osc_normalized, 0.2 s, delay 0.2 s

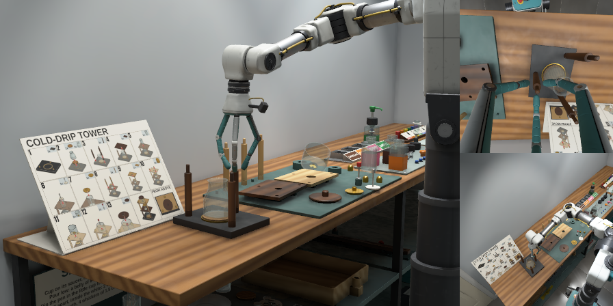R 558 -25 153, 3 3 -100, 63 77 4, 34, tips 0 -23 199, 20 12 199, -20 12 199. Base. Camera -185 1524 518, 43 -88 -19, -90 -44 0

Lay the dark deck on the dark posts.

[0.001, 0.006, 0.002, 0.000, 0.000, 0.000, 0.61, 0.000, 0.000, 0.000, 0.000, 0.000, 0.000, 0.000, 0.000, 0.000, 0.000, 0.000, 0.000]
